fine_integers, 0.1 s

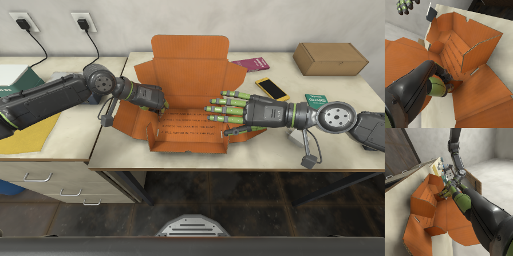R 403 -124 121, 56 41 -72, -14 90 40, 31, tips 60 101 76, 27 142 99, 5 151 104, -17 139 103, -41 119 89. L 495 124 48, 37 -3 -93, 4 100 -1, 0, tips 15 -42 124, 24 -53 126, 6 -53 125, -10 -43 56, -22 -42 51. Base. Head 0 55. Camera 93 0 517, 57 0 -82, 0 -100 0
40290,-12450,12139,-72,24638,5812,3054,5997,10100,7571,2652,14176,9866,460,15131,10414,-1725,13871,10306,-4101,11862,8913,49526,12367,4758,543,27577,-294,0,1458,-4178,12372,2357,-5349,12575,596,-5317,12456,-988,-4288,5583,-2184,-4181,5094,0,0,0,9,9604

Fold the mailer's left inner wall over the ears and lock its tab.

40415,-12386,10842,-2,24679,5802,2979,5599,10390,7441,2628,14318,9665,474,15347,10192,-1725,14380,9854,-3953,12249,8511,49549,12431,4200,564,27709,-234,25,2161,-7597,10459,1735,-2757,11165,517,-4113,11911,-1018,-4228,5599,-2132,-4144,5093,-6,0,-1,-9,9578
